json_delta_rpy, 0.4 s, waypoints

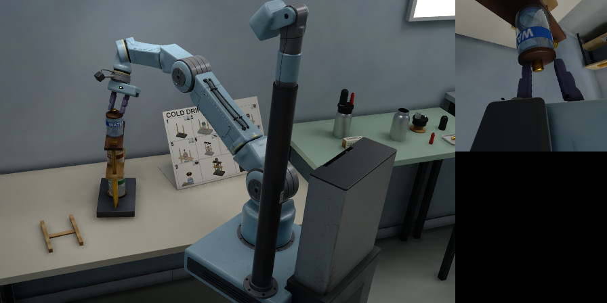R 709 17 369, -13 48 -87, -96 -27 0, 34. Base. Camera -628 1089 1159, 54 -69 -49, -76 -64 6

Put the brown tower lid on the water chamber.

{"arm": {"position": {"x": 4.6, "y": 1.8, "z": 0.7}}, "base": {"forward": -0.1, "left": -0.1, "turn_left": 0.0}}
